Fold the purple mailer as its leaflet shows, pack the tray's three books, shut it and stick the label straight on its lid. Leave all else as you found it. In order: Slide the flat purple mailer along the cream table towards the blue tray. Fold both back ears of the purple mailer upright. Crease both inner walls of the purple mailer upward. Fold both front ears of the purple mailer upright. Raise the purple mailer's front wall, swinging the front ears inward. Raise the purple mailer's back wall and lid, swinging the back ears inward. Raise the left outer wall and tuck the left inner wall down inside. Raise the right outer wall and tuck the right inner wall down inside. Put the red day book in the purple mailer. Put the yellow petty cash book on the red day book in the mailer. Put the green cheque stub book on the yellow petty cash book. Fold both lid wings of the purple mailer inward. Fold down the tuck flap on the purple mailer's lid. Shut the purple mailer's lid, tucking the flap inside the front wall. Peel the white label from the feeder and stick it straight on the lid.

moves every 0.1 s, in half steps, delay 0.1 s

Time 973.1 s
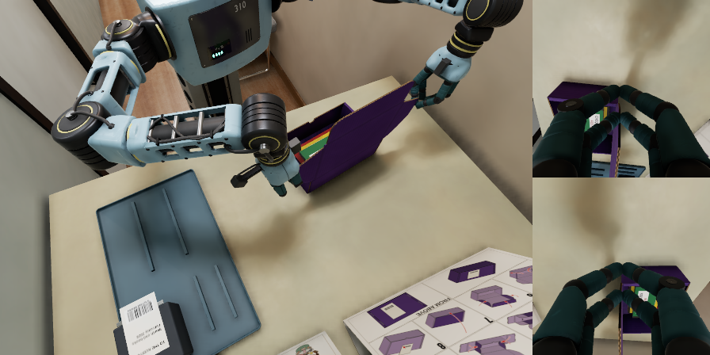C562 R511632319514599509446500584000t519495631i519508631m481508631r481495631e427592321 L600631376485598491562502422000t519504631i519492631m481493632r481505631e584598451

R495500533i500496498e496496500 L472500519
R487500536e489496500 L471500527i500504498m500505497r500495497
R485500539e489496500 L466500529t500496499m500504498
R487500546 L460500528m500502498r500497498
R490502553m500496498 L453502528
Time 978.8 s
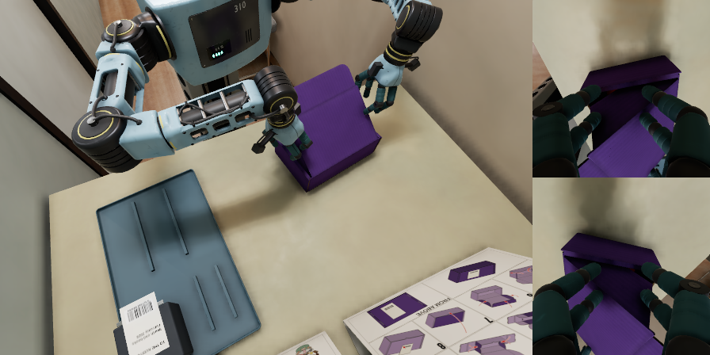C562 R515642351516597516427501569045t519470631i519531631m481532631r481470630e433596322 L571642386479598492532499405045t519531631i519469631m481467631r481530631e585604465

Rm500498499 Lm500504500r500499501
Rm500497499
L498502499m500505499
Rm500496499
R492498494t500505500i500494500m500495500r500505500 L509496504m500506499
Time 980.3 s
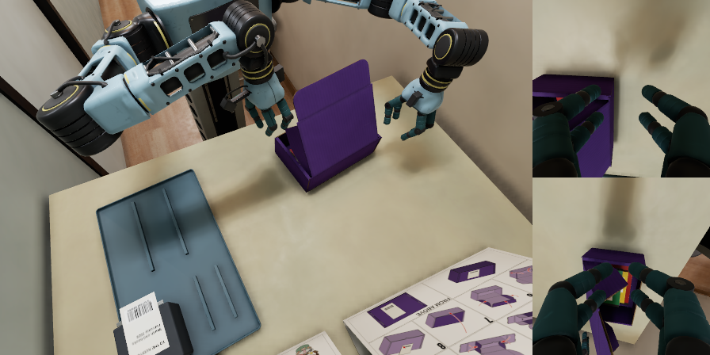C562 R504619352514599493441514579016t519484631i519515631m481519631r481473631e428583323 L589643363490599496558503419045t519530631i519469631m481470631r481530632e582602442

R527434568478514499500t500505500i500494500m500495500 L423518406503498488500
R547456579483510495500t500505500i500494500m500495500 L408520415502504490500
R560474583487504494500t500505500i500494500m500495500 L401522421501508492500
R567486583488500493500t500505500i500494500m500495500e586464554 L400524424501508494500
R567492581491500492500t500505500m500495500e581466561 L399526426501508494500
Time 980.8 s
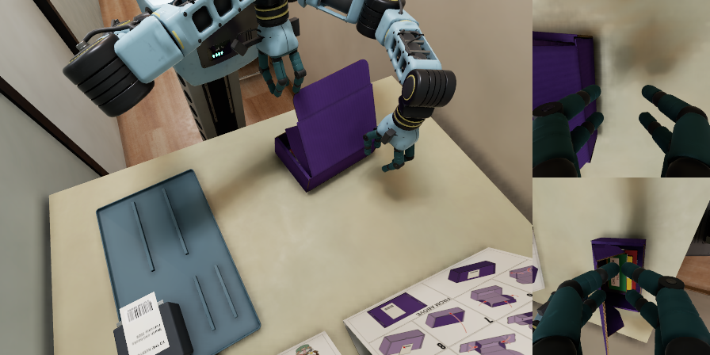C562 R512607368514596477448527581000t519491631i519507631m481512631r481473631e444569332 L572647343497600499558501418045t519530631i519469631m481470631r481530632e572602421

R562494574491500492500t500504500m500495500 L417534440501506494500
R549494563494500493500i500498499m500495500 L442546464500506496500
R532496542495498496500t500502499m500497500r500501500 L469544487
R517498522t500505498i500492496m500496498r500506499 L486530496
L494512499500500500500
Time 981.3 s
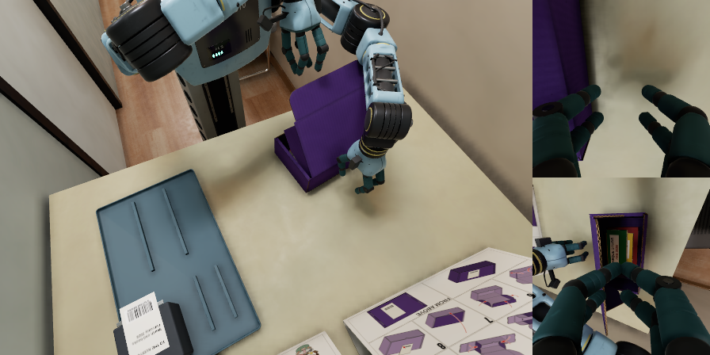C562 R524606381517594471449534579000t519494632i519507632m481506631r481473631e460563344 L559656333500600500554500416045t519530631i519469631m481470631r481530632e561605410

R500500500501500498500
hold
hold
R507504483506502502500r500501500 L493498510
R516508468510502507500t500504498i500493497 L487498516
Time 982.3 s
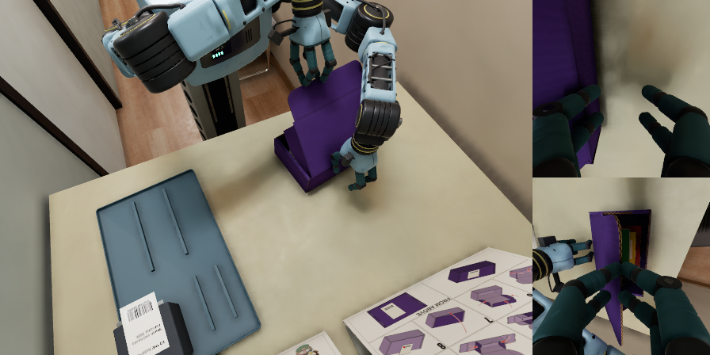C562 R528610375515596475449529581000t519496630i519505631m481504629r481479630e460567342 L555657337500600500554500416045t519530631i519469631m481470631r481530632e564605413

R491526511487500490500t500504499i500490496m500496499r500504499
R493530512481500488500
R492532514476500485500i500489496
R489534515473500482500 Lm500498500
R488536517473500482500t500503499i500490496
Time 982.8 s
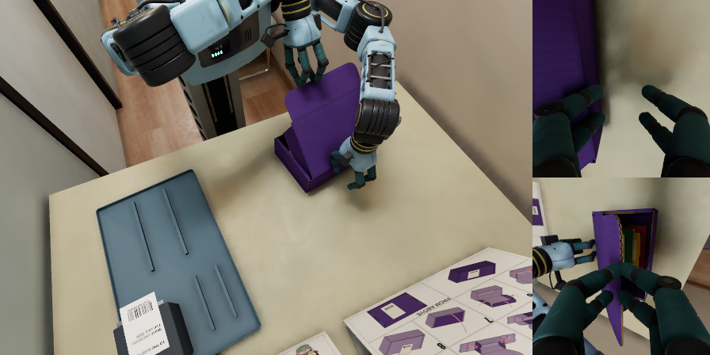C562 R526614379522591465451541577000t519496630i519505631m481503629r481482629e461566343 L555657337500600500554500416042t519530631i519472631m481472631r481530632e564605413

R489538515475500483500t500505499i500489496e513484525 Li500496500
R490540513476500485500 Lm500495501
R492542509483500488500 Li500495501
R495544507 Li500493501m500493501
R500546500 Li500492501m500491501
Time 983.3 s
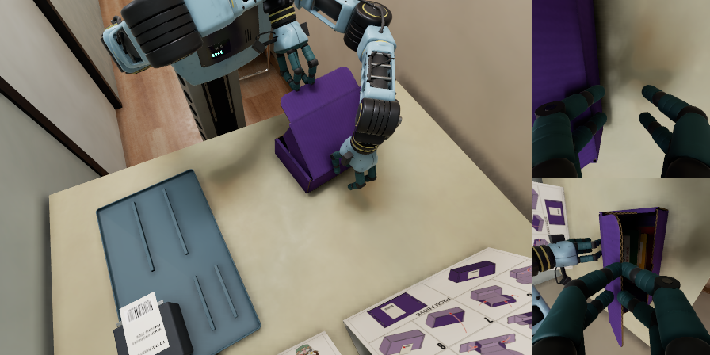C562 R523622383532579448458561567000t519496631i519505632m481503629r481483629e464562349 L555656337500600500554500416040t519530631i519474630m481475630r481530632e564605412

R506552492 Li500491501m500490501
R510558482 Li500489501m500489501
R514560478 Lm500489501
R514556478t500505498 Li500490501m500489501
R512550477t500506497i500487494m500496498r500502499 Li500491501
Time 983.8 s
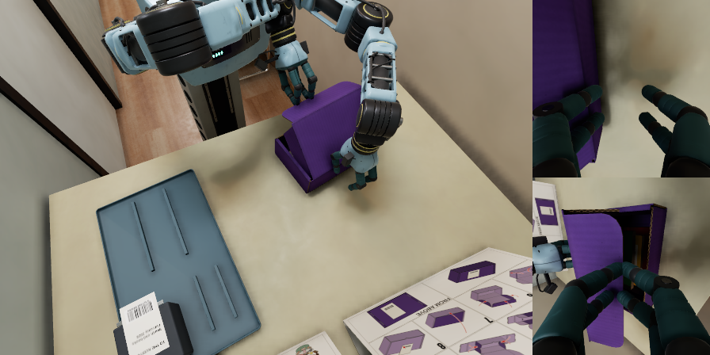C562 R524633381532579448458561567000t519496631i519505632m481502629r481483629e467566349 L555656336500600500554500416044t519530631i519471631m481471631r481530632e564605412

R509534484i500489494m500496498r500503499 Lm500491501
R504516491t500507497i500487493m500496498r500504499
Rt500508496i500485492m500495498r500503499
Rt500509495i500484491m500495497r500504499
R498502499i500482491m500494497r500505499 Li500495501
R497500501 Lm500494501
R492492509505500504500t500500499i500493495m500504501r500499501
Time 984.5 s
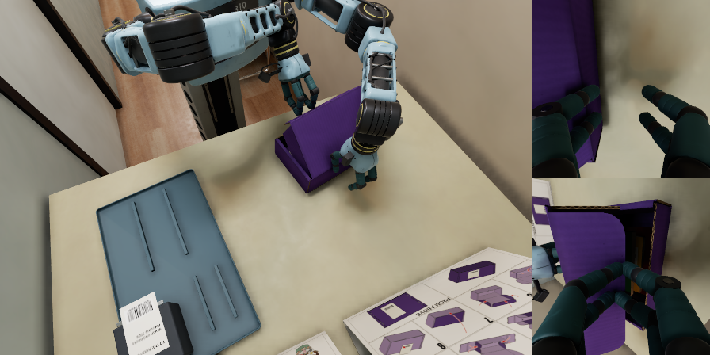C562 R526638378533579448458562567000t519496631i519507632m481498628r481486628e468569347 L555656337500600500554500416046t519530631i519468631m481468631r481530632e564605412

R486480518510500507500t500482501i500513499m500522504r500488503 Li500496501
R483470525515500511500t500475501i500527499m500535504r500480503 Lm500495501
R483460525517500512500t500471501i500528500m500532503r500479503
R488452517519500512500t500475499m500521500r500485501 Li500497500m500495500
R494448508517500512500t500481498m500510499r500493500
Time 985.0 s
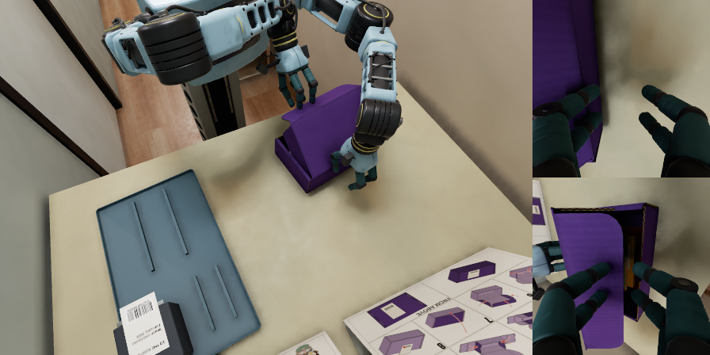C562 R524634382529584454455554571034t519475631i519525632m481525632r481471631e467569346 L555656337500600500554500416046t519530631i519468632m481469632r481530632e564605412

R497446503517500512500t500491499r500498500e481490488 Lm500497500
R501446498516500509500t500502501 Li500499500
R507456488518500510500t500506501 Lm500498500
R514468478517500512500 Li500500499m500499500
R519476467517500512500t500503500 Li500501500m500499500
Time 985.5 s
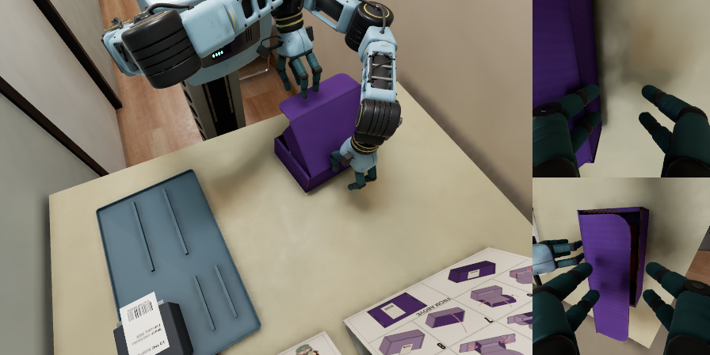C562 R523623382522592466451540577058t519462631i519535631m481535631r481465631e462567343 L555657337500600500554500416047t519530631i519467631m481467631r481530632e564605413

R522480464517500512500 Lm500499500
R523482462518500510500 Li500501500m500499500
R522484464518500510500 Li500502500m500501500
R521486466516502509500
R517488470514502508500
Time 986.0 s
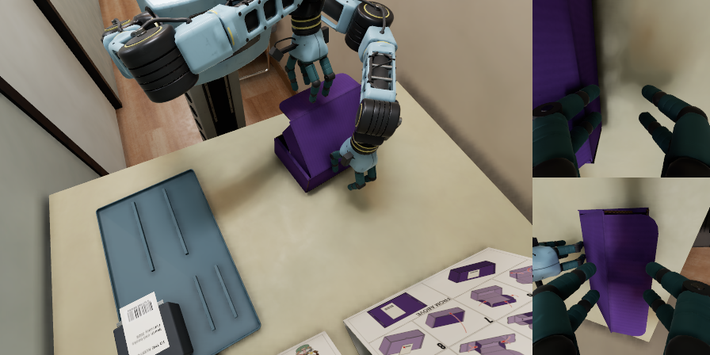C562 R528618375513597479448524582055t519465631i519535631m481535631r481465631e461571340 L555657337500600500554500416046t519530631i519469631m481468631r481530632e564605413

R510492482 Lm500501500
hold
R500498500 Lm500501500
Lm500501500
hold
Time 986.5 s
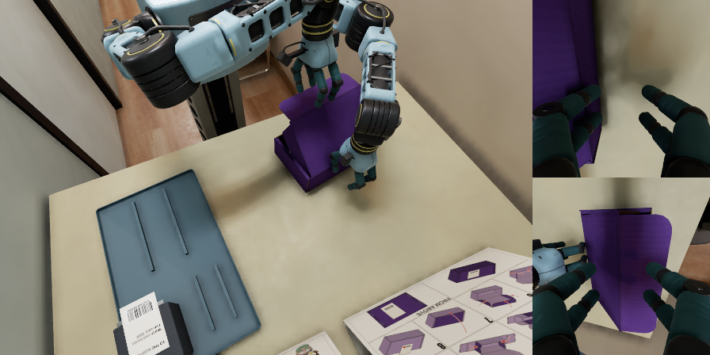C562 R531617371509598485448517584055t519465631i519535631m481535631r481465631e461573339 L555657337500600500554500416045t519530631i519470631m481469631r481530632e564605413

R497502501
R494518508501498503500
R489534515505498504500
R488548519e502518494
R491552516504500502500
R493556512
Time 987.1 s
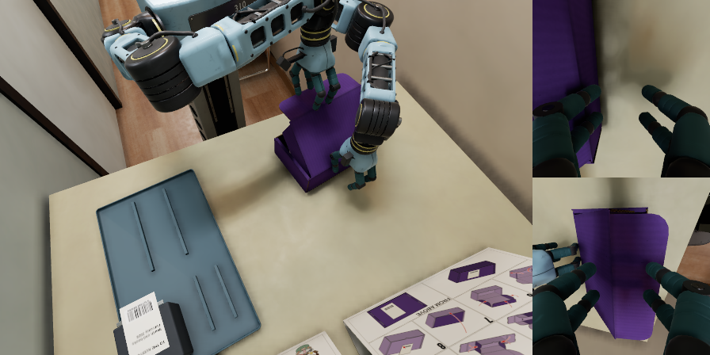C562 R530622373508599487447515583055t519465631i519535631m481535631r481465631e462575338 L555657337500600500554500416045t519530631i519470631m481469631r481530632e564605413

R493556510
R496556505497500497500
R498556499493500495500
R503554493490500493500
R508552486484500491500
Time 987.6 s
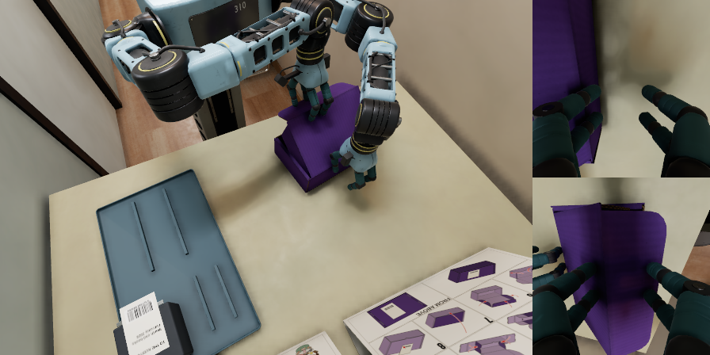C562 R529634374509599486447516583056t519465631i519537631m481536631r481465631e462579337 L555657337500600500554500416045t519530631i519470631m481469631r481530632e564605413

R510548482478500486500i500497499m500498500e507500505
R509546484471500481500t500501500i500497499r500502499
R503544493468500478500t500506500i500489499m500489499r500510499
R496542505471500481500t500506499i500490499r500509499
R490536513488500493500
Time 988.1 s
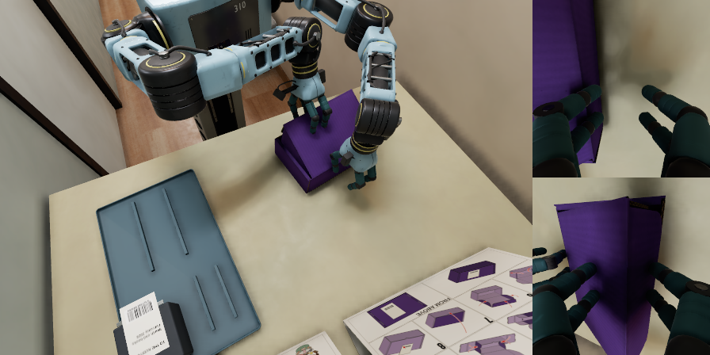C562 R531645371519593470450536579056t519466631i519538631m481538631r481466631e464580338 L555657337500600500554500416044t519530631i519470631m481470631r481530632e564605413

R488528517508500506500
R489520515526500516500
R491514511534500521500i500496500m500495499
R492512508536500522500t500501500i500501500m500499500r500504499
R495512507535500524500i500500501m500500501r500502499
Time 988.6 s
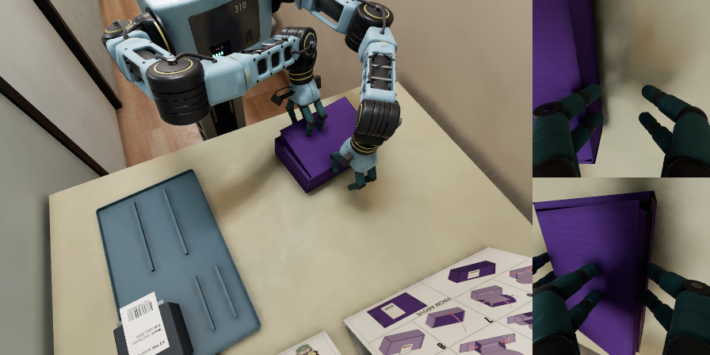C562 R529651374516595474449530581046t519468630i519530630m481530630r481468631e465583338 L555657337500600500554500416044t519530631i519470631m481470631r481530632e564605413

R496516505535500524500t500498501i500501501m500502501r500501500
R498518504533500521500i500501500r500500501
R497514501522500514500m500502500
Rt500499500i500502500m500502500
Rr500499500
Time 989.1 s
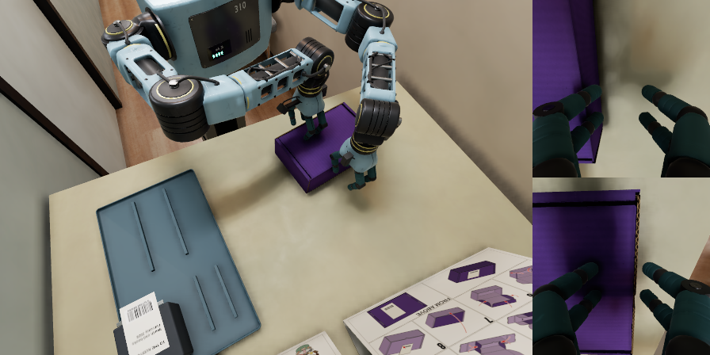C562 R528654375501600498447502585049t519467631i519532631m481531631r481467631e464591335 L555657337500600500554500416044t519530631i519470631m481470631r481530632e564605413

hold
Rm500501500
R499498502t500507499i500495499m500495499r500508499 L499496502t500494500i500506500m500506500r500493500
R499476502t500517497i500479495m500479495r500524495e499484502 L501478498t500496499i500505499m500505499r500494499
R494448498t500518496i500477494m500477494r500526493 L503454497t500486496i500521494m500521494r500478493
R479432478496500498500t500515496i500479494m500478494r500523493 L503430499498500499500t500475490i500537483m500537483r500463482
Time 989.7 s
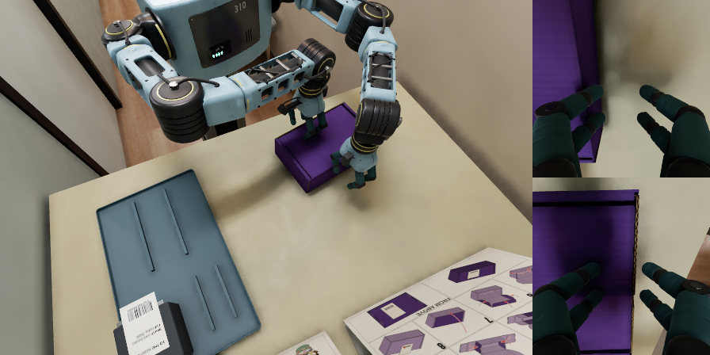C562 R528653375500600500447500585040t519472630i519528630m481528630r481473630e464591335 L555656337500600500554500416037t519527631i519474631m481474631r481526632e564605413

R462438457495500496500t500496503i500505503m500506503r500493503 L502422505t500496501i500503501m500503501r500496501
R463460460t500492504 L499442506t500504502i500495503m500495503r500505503
Rm500513505 Lt500509505i500484507m500487506r500513506
R492496494497500501500 Li500491504r500508503
Li500496502
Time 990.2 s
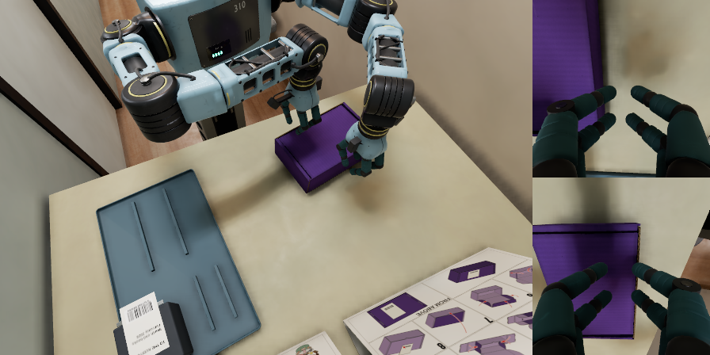C562 R523642369502600498447503585029t519477631i519521630m481522631r481479630e456585331 L556643337501600499554499416018t519519630i519485629m481485630r481515629e565599413

hold
R499498502 L498498504
hold
hold
R468500464495500496500 L496480514498500499500
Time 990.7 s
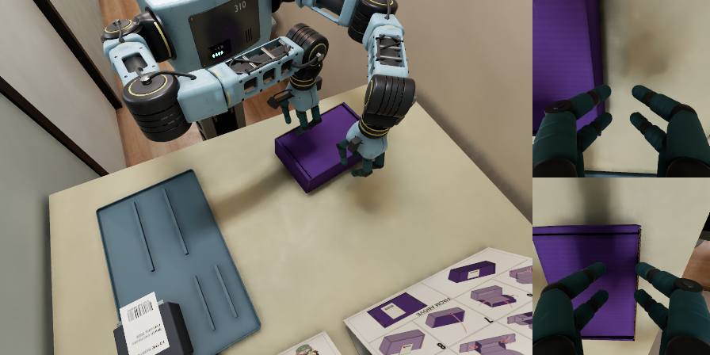C562 R523642369501600497447504585032t519476631i519523631m481523631r481476631e457585331 L556643337500600499554499416022t519519631i519481631m481481631r481519631e565599413

R438500427492502494500 L494462524496500498500
R414500402489502491500 L493464521
R408500395486502492500e378500460 L493480512
R408500395486502492500e373500471
R410502396485504494500
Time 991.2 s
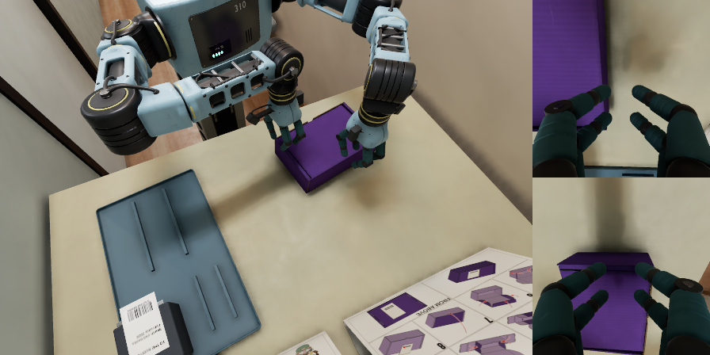C562 R511642354507599491448511585032t519476631i519523631m481523631r481476631e439585324 L555638340501600498554497416022t519519631i519481631m481481631r481519631e567598415

R412502397485504494500
R410502396485504494500
R410502396485502494500
R410502396485502494500
R410502396483502493500
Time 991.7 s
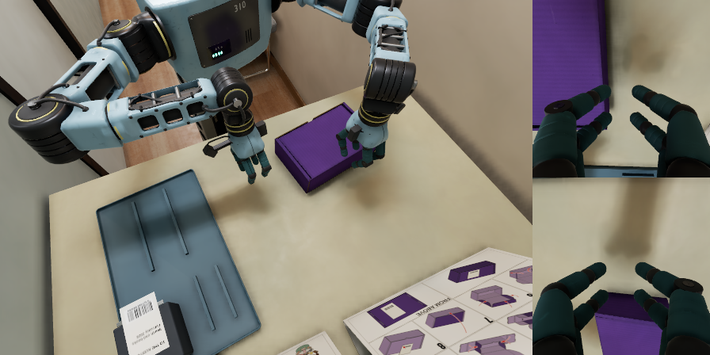C562 R491643330512597480451523584032t519476631i519523631m481523631r481476631e410588323 L555638340501600498554498416022t519519631i519481631m481481631r481519631e567598415

R410502396483504493500
R410502396483504493500
R410502396485504494500
R410502396485502494500
R410502396483502493500
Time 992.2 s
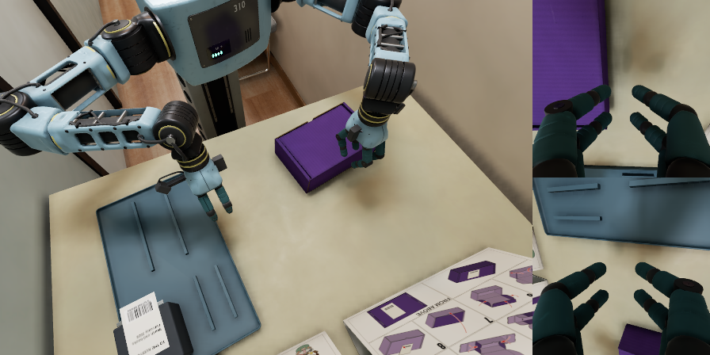C562 R471643307518594470455535582032t519476631i519523631m481523631r481476631e385595332 L555638340501600498554498416022t519519631i519481631m481481631r481519631e567598415

R410502396483502493500
R410502396483504493500
R410500396483504493500
R410502396483504493500
R410502396483504493500
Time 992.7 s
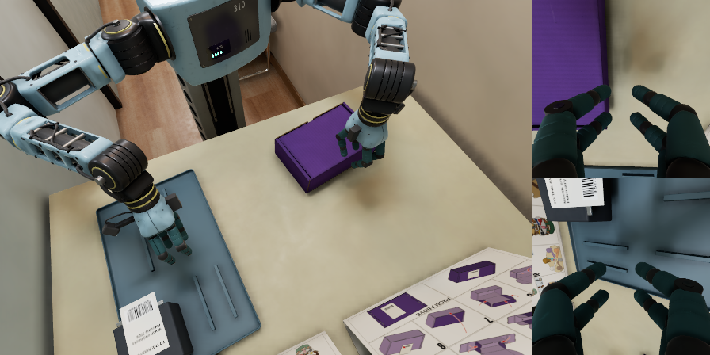C562 R451644283523589459459546578032t519476631i519523631m481523631r481476631e372599343 L555638340501600498554498416022t519519631i519481631m481481631r481519631e567598415

R413502399483504493500e486510518
R424500413485502494500e493508510
R442498433489502495500e498506506
R465496461e502502501
R484498482
